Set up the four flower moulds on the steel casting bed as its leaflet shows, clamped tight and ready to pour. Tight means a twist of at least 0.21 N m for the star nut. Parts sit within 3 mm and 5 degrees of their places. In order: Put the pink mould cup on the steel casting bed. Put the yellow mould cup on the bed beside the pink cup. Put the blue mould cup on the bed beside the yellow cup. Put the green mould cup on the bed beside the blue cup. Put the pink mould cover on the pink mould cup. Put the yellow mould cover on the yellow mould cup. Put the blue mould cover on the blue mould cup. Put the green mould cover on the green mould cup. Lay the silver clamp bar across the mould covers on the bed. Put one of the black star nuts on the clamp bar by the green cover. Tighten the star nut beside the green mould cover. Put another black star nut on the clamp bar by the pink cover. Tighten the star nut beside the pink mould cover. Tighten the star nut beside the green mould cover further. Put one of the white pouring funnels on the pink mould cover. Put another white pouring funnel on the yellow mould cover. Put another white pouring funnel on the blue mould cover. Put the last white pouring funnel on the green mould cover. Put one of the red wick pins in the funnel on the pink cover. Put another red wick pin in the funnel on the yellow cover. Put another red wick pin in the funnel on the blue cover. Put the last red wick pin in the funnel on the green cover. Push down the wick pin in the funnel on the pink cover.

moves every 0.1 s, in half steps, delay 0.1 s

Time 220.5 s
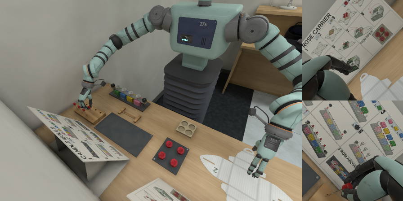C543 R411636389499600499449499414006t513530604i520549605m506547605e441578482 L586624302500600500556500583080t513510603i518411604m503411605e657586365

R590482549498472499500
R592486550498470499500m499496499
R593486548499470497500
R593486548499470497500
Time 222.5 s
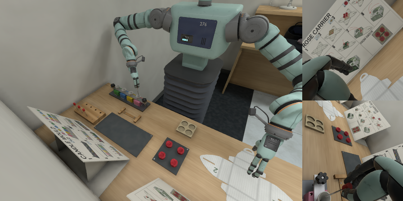C543 R474629422500600494516495401006t513530604i520549605m505547605e446565513 L586624302500600500556500583080t513510603i518411604m503411605e657586365

R501532503
R501536503499500502500i500497499
R500534500
R500534500
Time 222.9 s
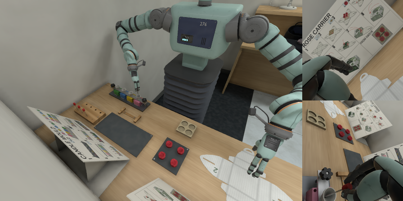C543 R474637422498600493516493402006t512529604i520549605m505547605e448572514 L586624302500600500556500583080t513510603i518411604m503411605e657586365

R501534503
R501528503
R502520501t500505499m500498499
R502510501
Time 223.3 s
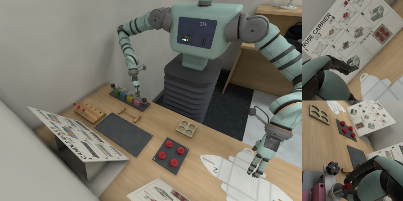C543 R474644422498600493516493402006t512529604i520549605m505547605e450577513 L586624302500600500556500583080t513510603i518411604m503411605e657586365

hold
hold
Rt500502500i500498500m500499500
Rt500500499i500499500m500500501
Rt500499500i500501500m500501500
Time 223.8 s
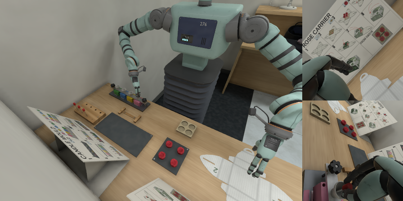C543 R474645422498600493516493402007t512529604i521549606m505547606e450577513 L586624302500600500556500583080t513510603i518411604m503411605e657586365

Rt500498500i500502500m500502500
Rt500498500i500503500m500503499
Rt500497500i500503500m500504500
Rt500492500i500508500m500510500
Rt501493500m500509500
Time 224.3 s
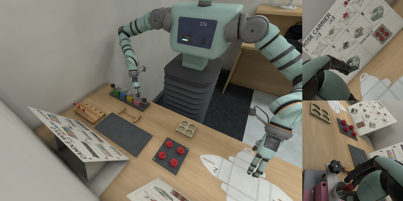C543 R474645422498600493516493402016t512525604i521554605m505553605e450577513 L586624302500600500556500583080t513510603i518411604m503411605e657586365

Rm500507500
Rt501497500i499503500
hold
hold
R496494499500502500500
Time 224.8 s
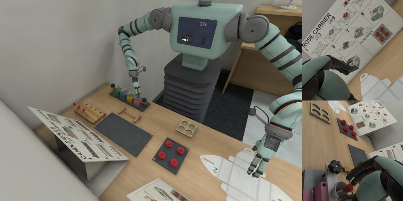C543 R474645422498600493516493402028t513519604i520560606m505559605e450577513 L586624302500600500556500583080t513510603i518411604m503411605e657586365

R488488497500504500500
R466488489500510500500
R440490478501518498500
R416494470503524499500
